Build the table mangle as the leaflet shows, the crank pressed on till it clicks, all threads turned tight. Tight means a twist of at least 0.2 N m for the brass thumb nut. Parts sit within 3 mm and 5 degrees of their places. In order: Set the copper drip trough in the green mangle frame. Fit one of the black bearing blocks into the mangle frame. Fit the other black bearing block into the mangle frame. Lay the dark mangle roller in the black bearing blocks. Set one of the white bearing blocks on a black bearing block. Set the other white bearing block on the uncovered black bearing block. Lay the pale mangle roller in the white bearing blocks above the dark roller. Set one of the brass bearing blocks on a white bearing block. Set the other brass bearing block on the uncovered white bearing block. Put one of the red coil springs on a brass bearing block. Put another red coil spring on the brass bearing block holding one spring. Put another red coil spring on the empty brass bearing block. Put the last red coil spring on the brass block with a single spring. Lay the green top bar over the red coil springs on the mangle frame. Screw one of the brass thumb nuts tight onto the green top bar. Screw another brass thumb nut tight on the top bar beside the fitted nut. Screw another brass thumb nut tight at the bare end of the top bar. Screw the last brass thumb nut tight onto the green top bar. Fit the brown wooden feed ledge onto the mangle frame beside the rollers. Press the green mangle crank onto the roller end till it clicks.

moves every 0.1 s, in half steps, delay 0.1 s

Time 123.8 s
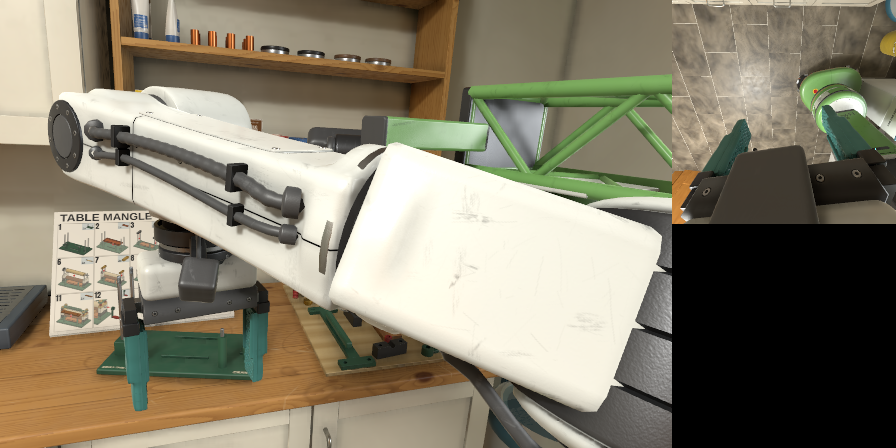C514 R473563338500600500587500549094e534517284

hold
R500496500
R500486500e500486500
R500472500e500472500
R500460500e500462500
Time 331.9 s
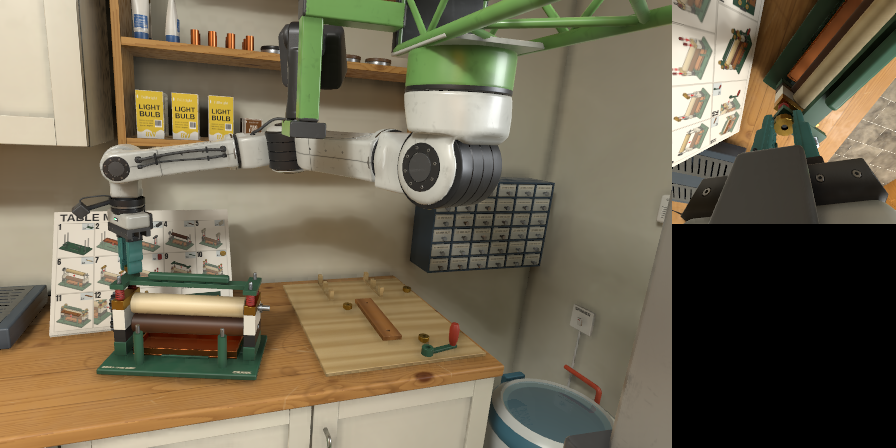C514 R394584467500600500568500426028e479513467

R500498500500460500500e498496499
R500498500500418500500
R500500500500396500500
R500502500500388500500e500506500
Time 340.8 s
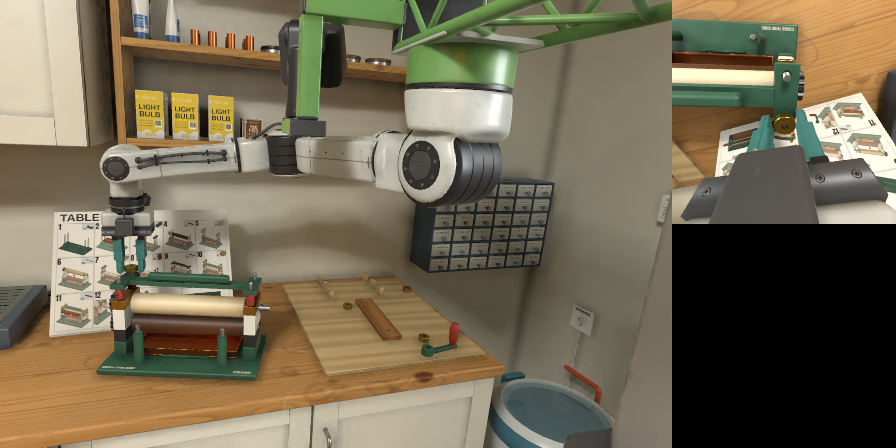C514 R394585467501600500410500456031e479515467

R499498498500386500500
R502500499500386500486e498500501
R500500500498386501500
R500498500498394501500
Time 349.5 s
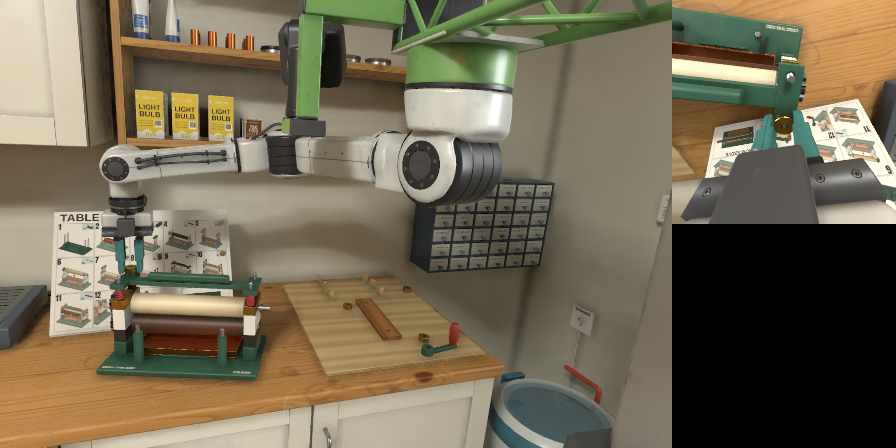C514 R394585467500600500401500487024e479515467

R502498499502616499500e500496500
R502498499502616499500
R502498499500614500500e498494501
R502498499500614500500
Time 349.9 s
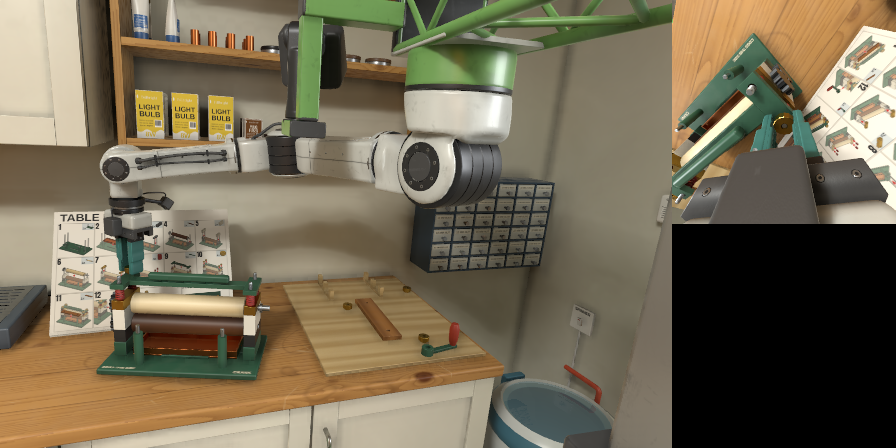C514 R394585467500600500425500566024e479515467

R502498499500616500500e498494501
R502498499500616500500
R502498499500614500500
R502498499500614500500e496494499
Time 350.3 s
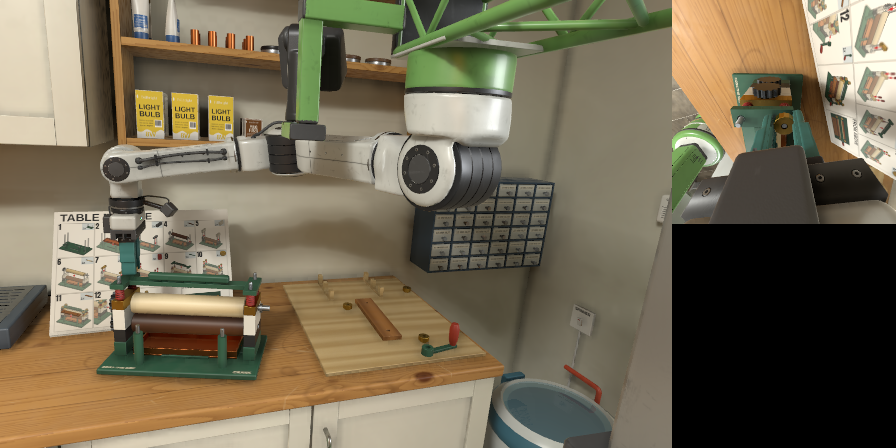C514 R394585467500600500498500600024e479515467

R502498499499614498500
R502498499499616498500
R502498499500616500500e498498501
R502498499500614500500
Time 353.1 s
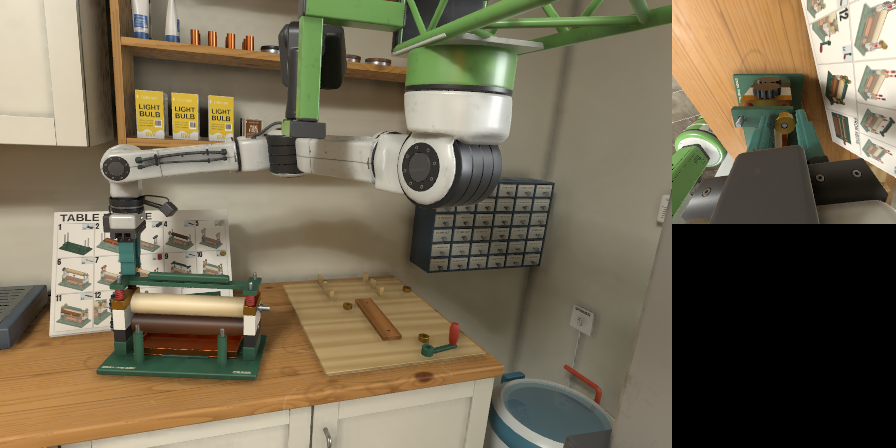C514 R394584467500600499460501592031e479515467

R500500500500388500500
R500498500500386500500e498500499
R500500500500386500500
R500500500500388500500e502500499
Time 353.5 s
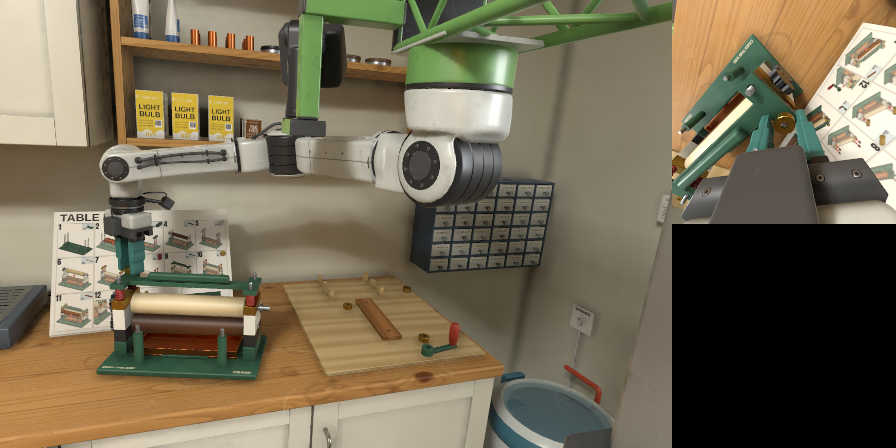C514 R394585467501600499405501532031e479515467

R499498498500388500500
R499498498500388500500e502498499
R500500500498388501500
R500500500498388501500e500498500
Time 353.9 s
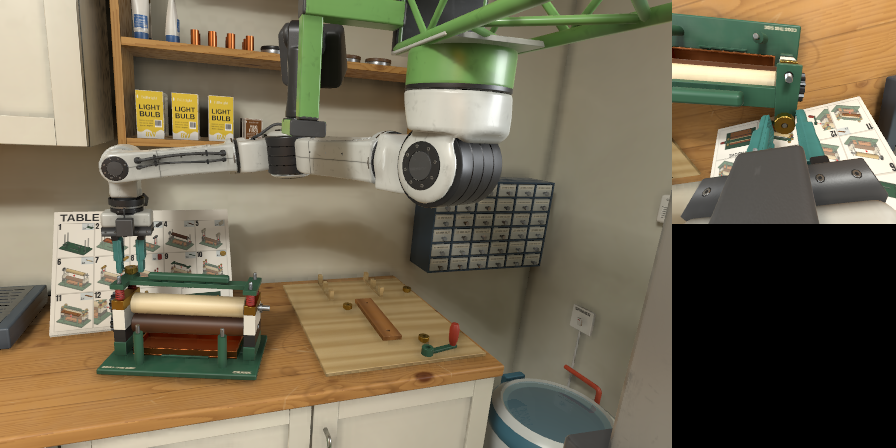C514 R394584467501600500412501452031e479515467

R502500499501388502486
R500498500501388502500
R500500500500396500500e498500499
R500500500500434500500
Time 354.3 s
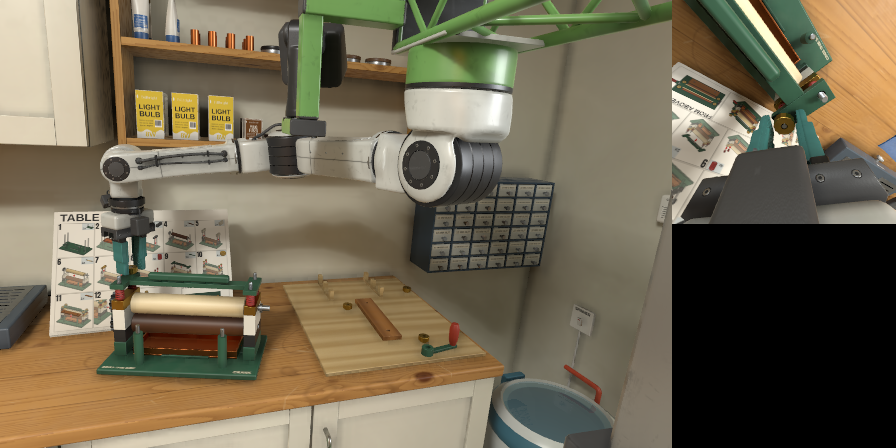C514 R394585467500600500475500403026e479516467

R500500500500474500500
hold
hold
hold
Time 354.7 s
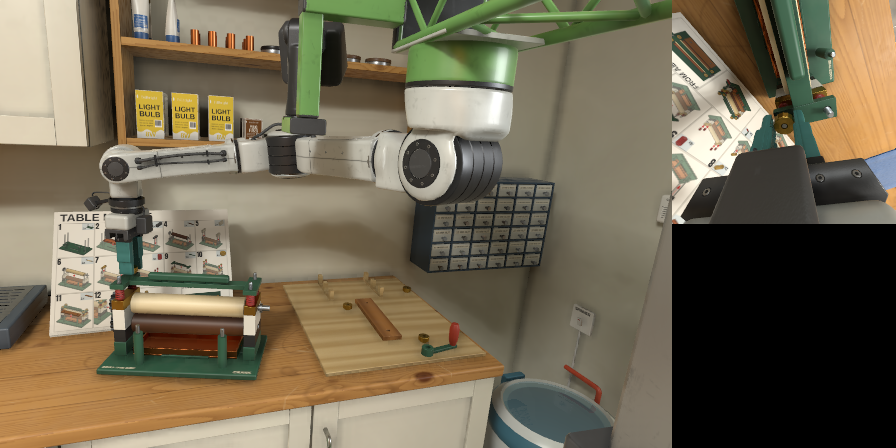C514 R394585467500600500495500400026e479515467

hold
R500500500500546500500
R500500500500590500500e500498500
R500500500500606500500
R500500500500608500500e500496500
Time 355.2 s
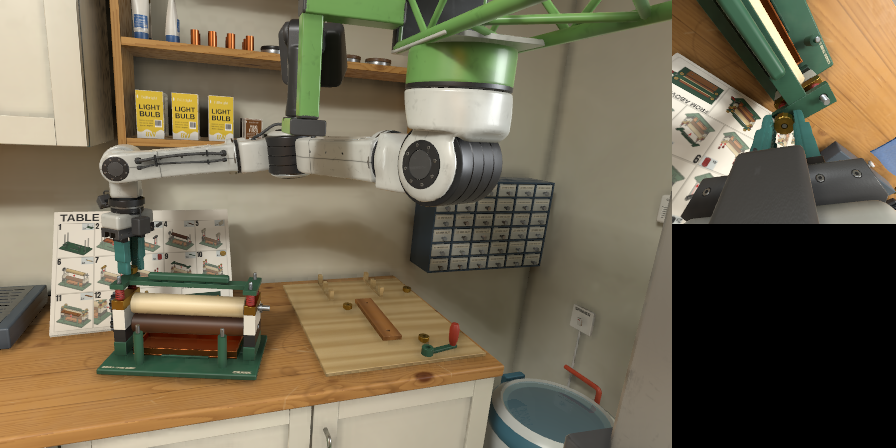C514 R394585467500600500446500416026e479515467

R500500500500608500500
R500498500500608500500
R500498500500608500500e502498501
R500498500502608499500
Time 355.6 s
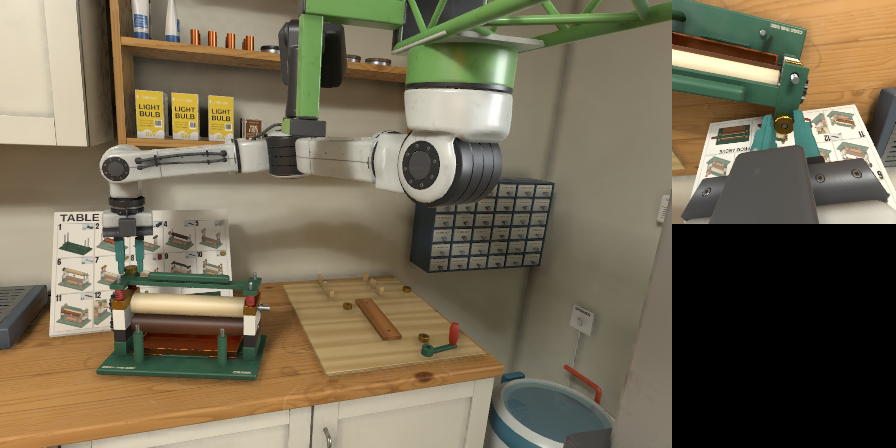C514 R394585467500600499402500479026e479515467

R502498499502610499500e500496500
R502498499500610500500
R502498499500608500500e502496501
R502498499500608500500
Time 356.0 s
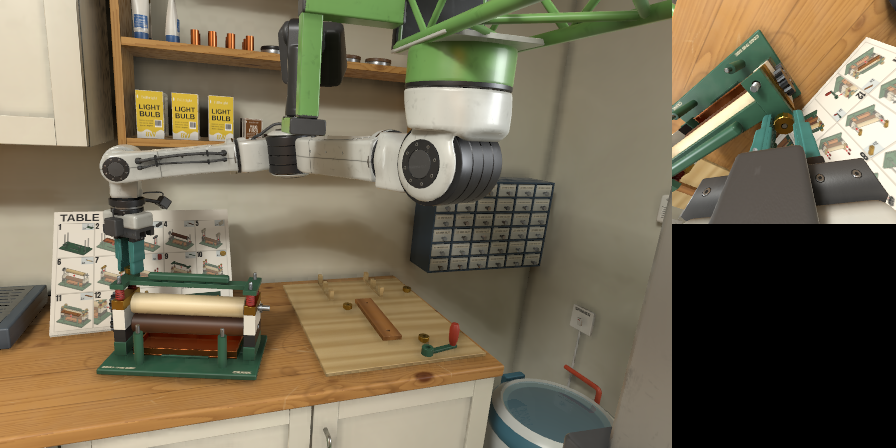C514 R394585467500600500417500556026e479515467

R502498499500608500500e498498501
R502498499500608500500
R502498499499608498500e499496498
R502498499499610498500
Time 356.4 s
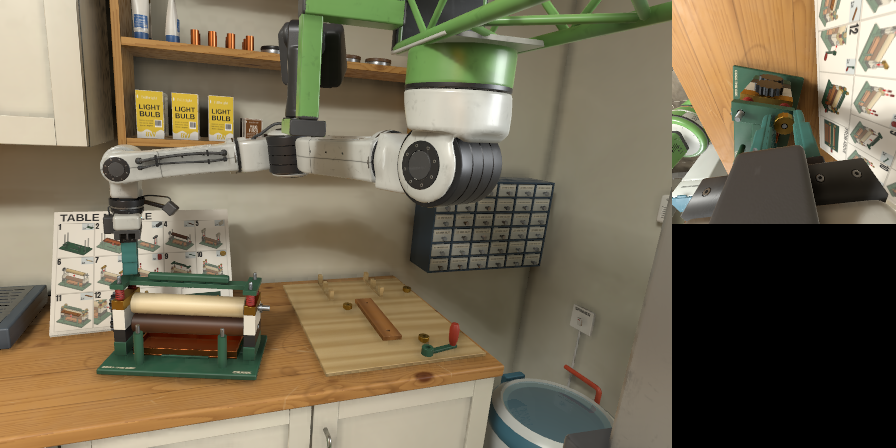C514 R394585467500600500481500598026e479515467

R502498499500610500500e498494501
R502498499500608500500
R502498499500608500500
R502498499500604500500e496494499
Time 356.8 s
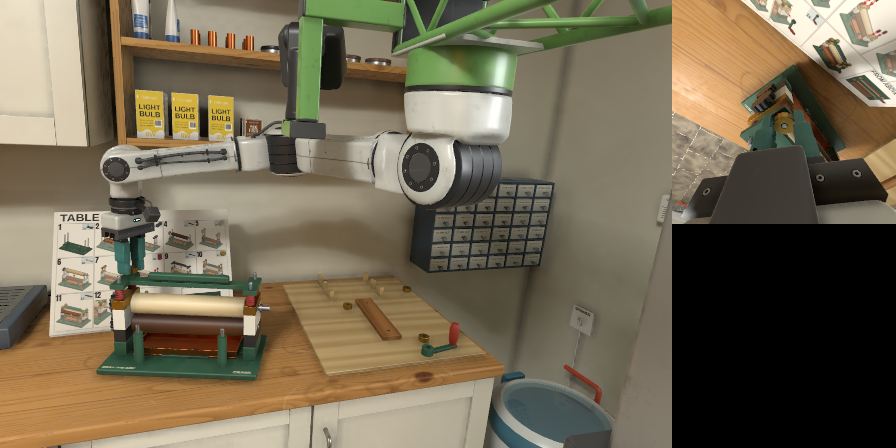C514 R394585467500600500556500583027e479515467

R500498500500568500500
hold
hold
hold
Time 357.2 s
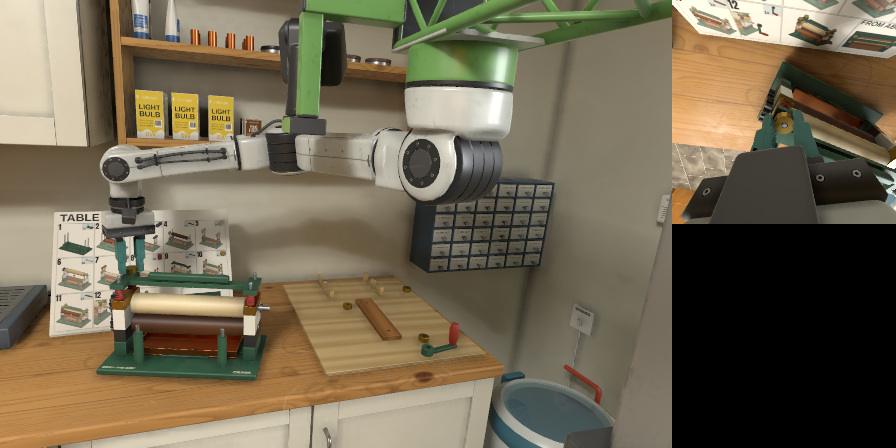C514 R394585467500600500578500562024e479513467

R500498500500540500500
R500498500500582500504
R500498500500602500500e500496500
R502498499500604500500
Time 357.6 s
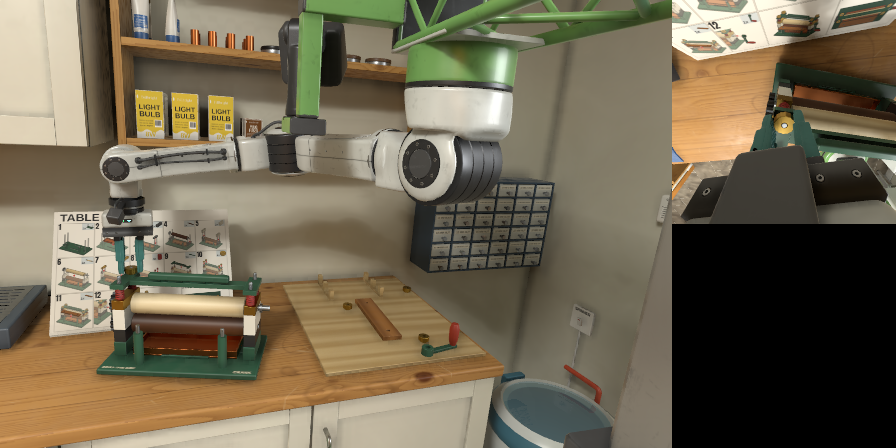C514 R394585467500600500598500521027e479514467

R502500499500604500490e498496501
R501500502500598500500
R502500499500562500500
R501500498500524500500
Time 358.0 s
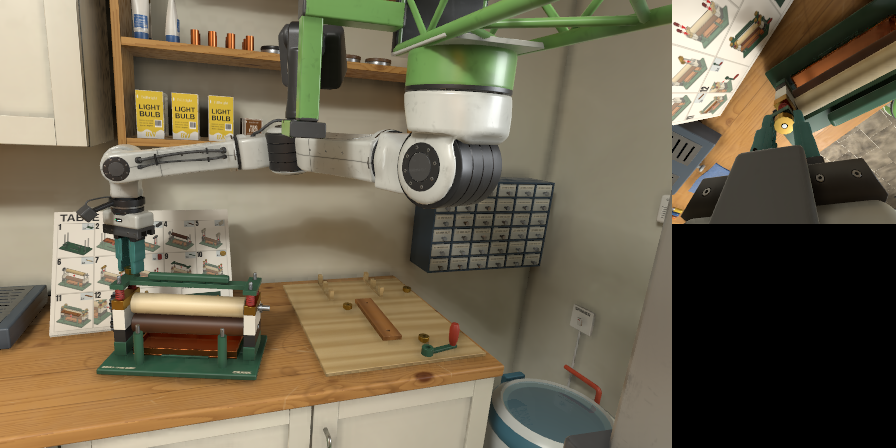C514 R394585467500600500591500459025e479513467

hold
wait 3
R502500499499502498510
R502500499499502498509
hold
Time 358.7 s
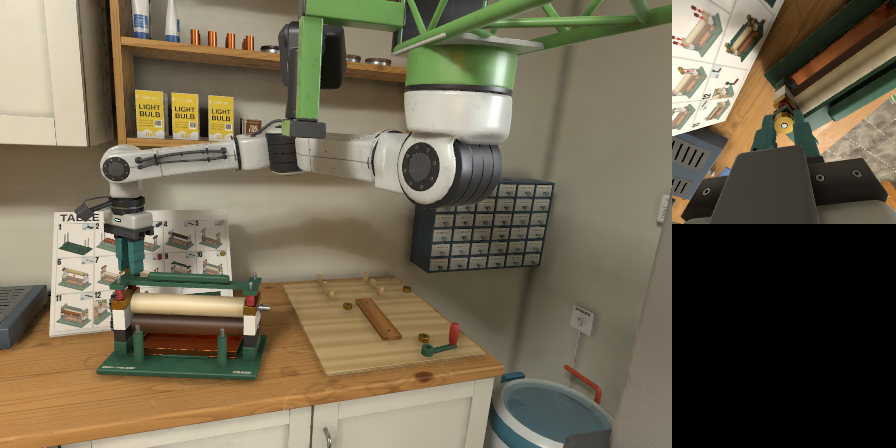C514 R394585467500600500590500457025e479513467

R500498500500500500500
R500498500
hold
hold
hold
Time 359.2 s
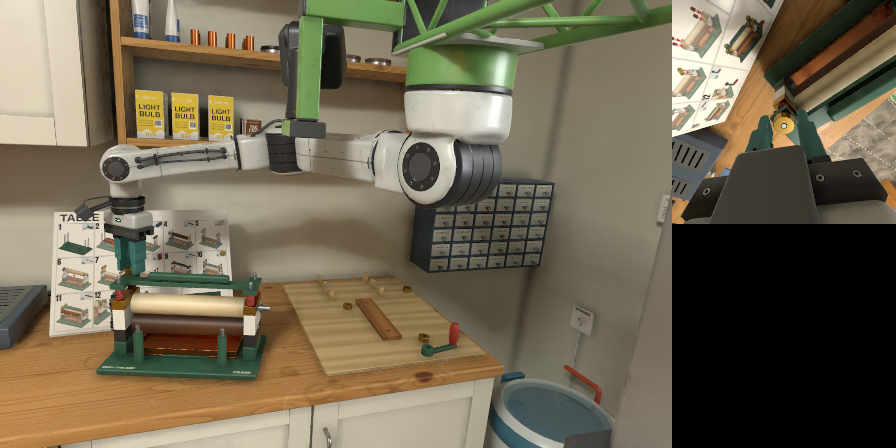C514 R394585467500600500590500456034e479513467

R500500500500500500497
hold
R499500498500486500500
R499498498500458500500e502496499
R500498500500432500500
R500498500500414500500
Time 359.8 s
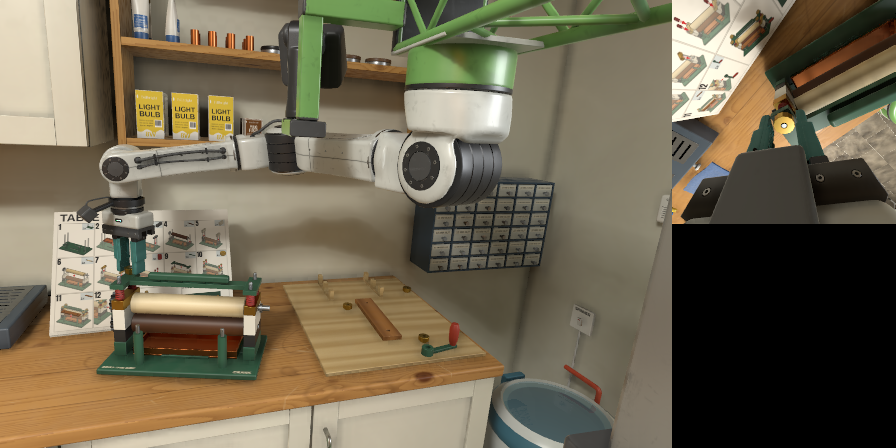C514 R394584467500600500599500483031e479513467

R502502499500406500500e498502501
R502498499500402500500
R500498500500402500486e500500500
R500500500498402501500
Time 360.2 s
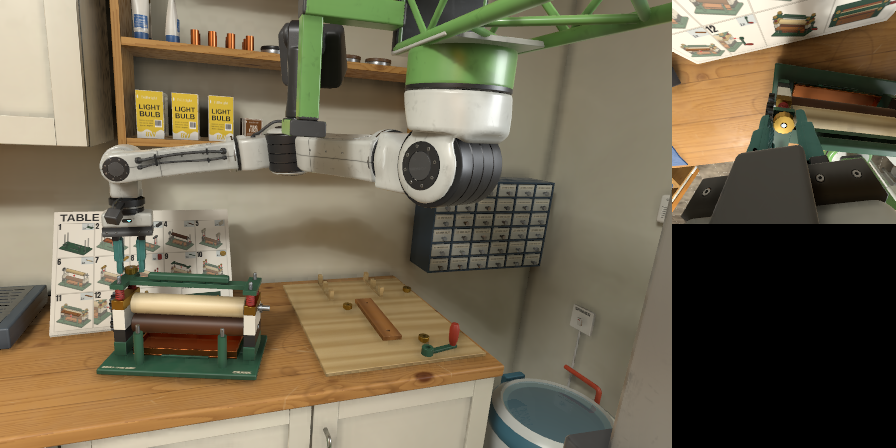C514 R394584467500600500590500543027e479514467

R500500500500422500500
R502500499500460500500
hold
hold
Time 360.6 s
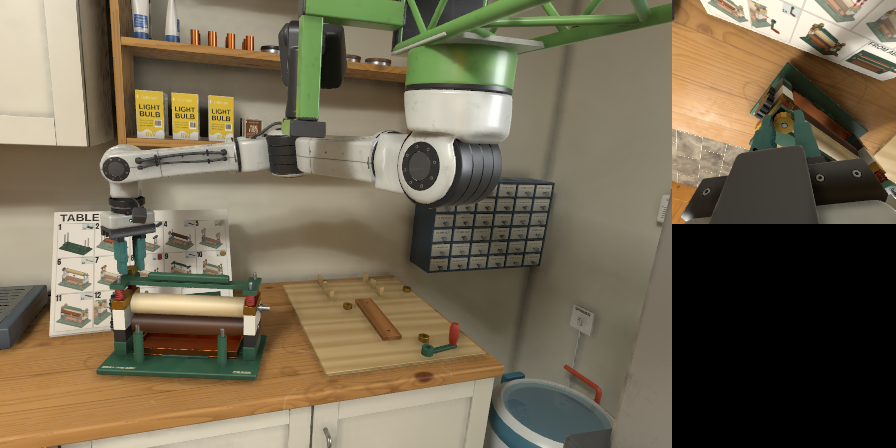C514 R394585467500600500563500577026e479515467

R500500500500524500500e498494499
R500500500500544500500
R500500500500536500500
hold
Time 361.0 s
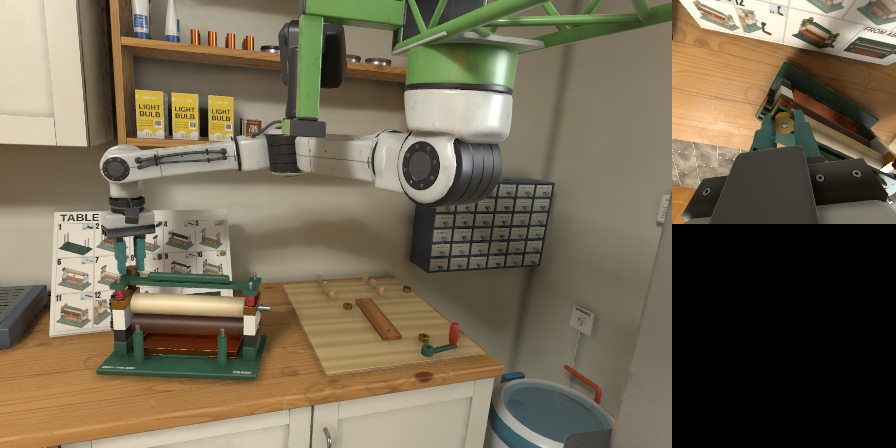C514 R394585467500600500578500563026e479514467

hold
hold
R502498499500542500500e498496501
R502498499500584500500
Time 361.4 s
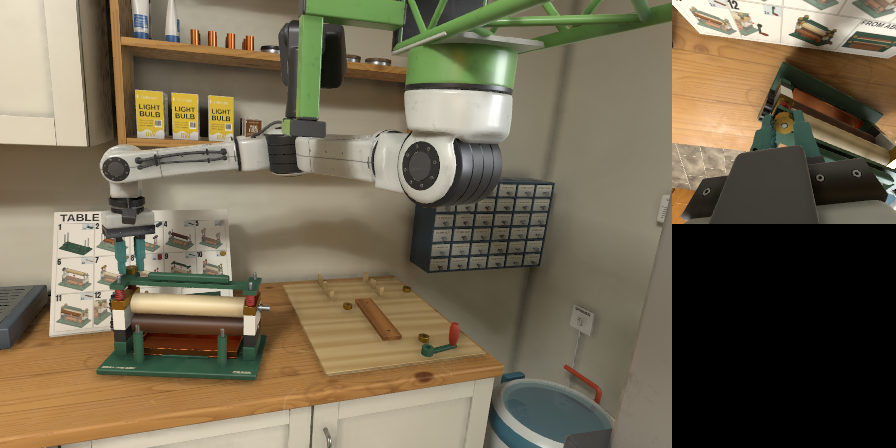C514 R394585467500600500585500553025e479514467

R500498500500600500500e500496500
R501500502500602500500
R501500502500604500500e500494500
R502500499500598500500
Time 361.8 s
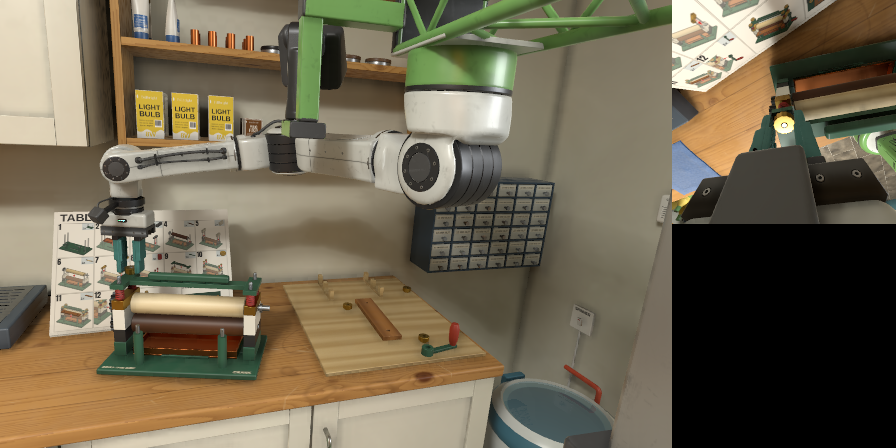C514 R394585467500600499598500483026e479513467

R502500499501562498500
R502500499499524498500
hold
hold
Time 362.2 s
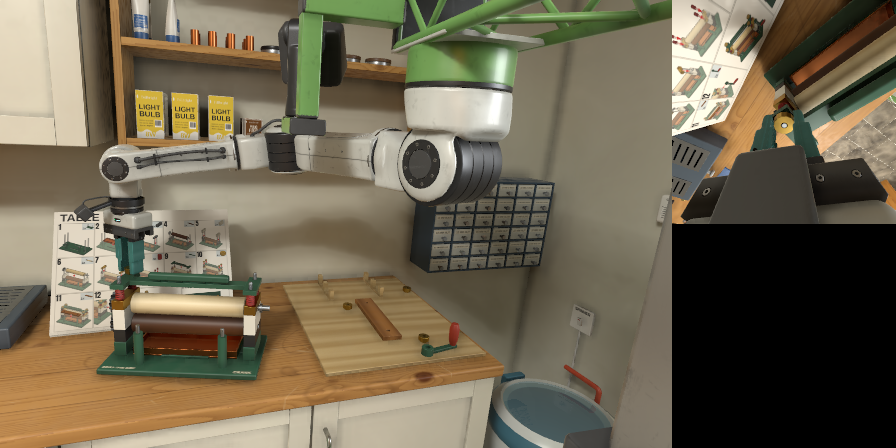C514 R394585467500600499590500457025e479513467

R502500499502502499510
R502500499502502499509
hold
hold
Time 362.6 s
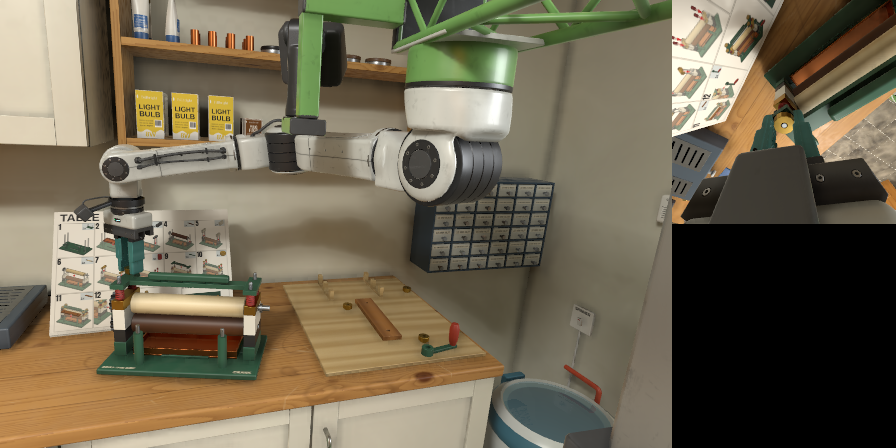C514 R394585467500600500590500456032e479513467

R500498500
hold
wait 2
R500488500
R502476499
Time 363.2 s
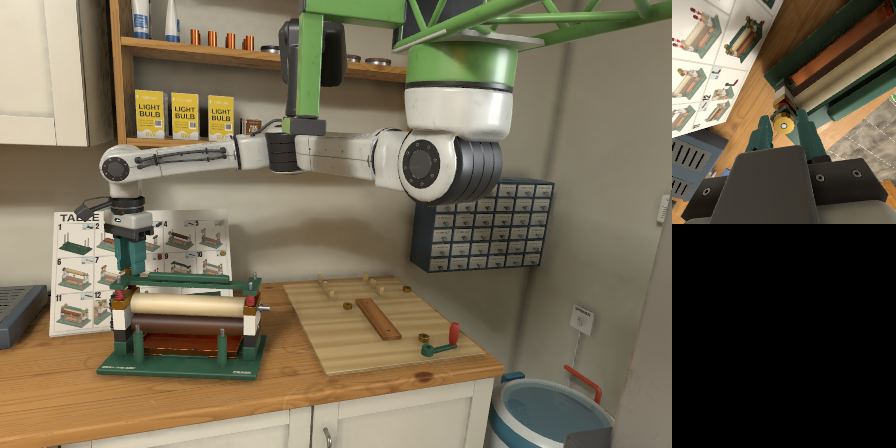C514 R394584467500600500590500456034e479513467

R510468505500496500500
R522468510500490500500
R542480521498482501500e540480534
R561498529498476501500e558486545
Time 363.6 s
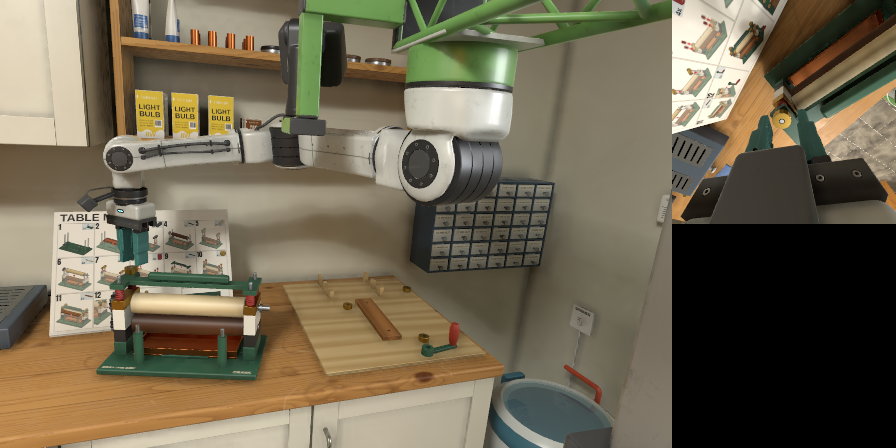C514 R397578468500600500592500461034e484509471

R576522537500470500500e574500551
R583538539500464500500
R586548541499464498500
R586552541500464500500
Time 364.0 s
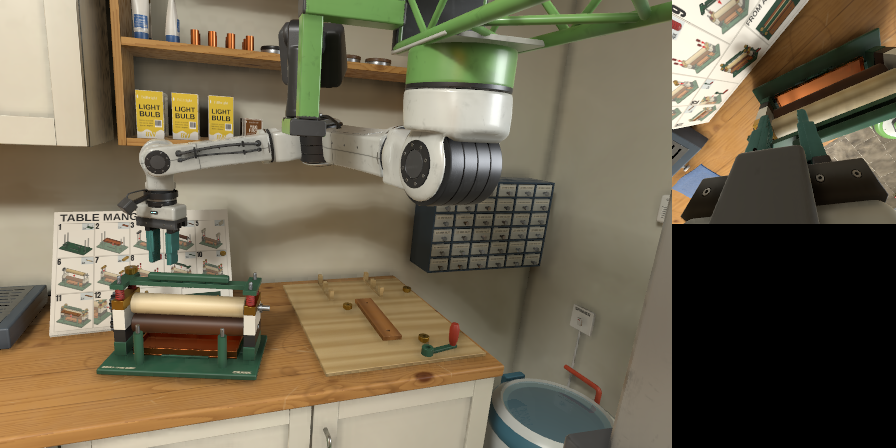C514 R413584476500600500599500483034e500511482

R586548541500464500500e581516534
R590542542500464500508e580510530
R591528543500462500500e585502526
R593520545499462498500e586502522
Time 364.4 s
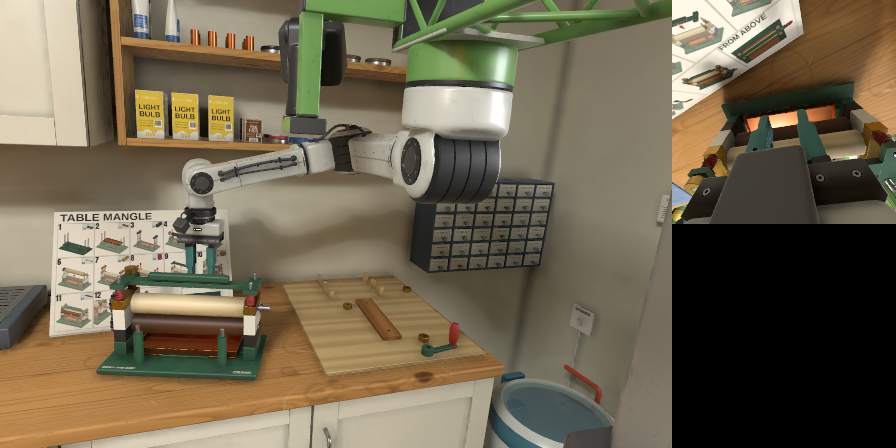C514 R432594485500600500599500510034e518514488

R592508547500462500500e587496517
R593508545500460500500e586498514
R593508545500460500500e585492510
R593514543499462498500e580496503
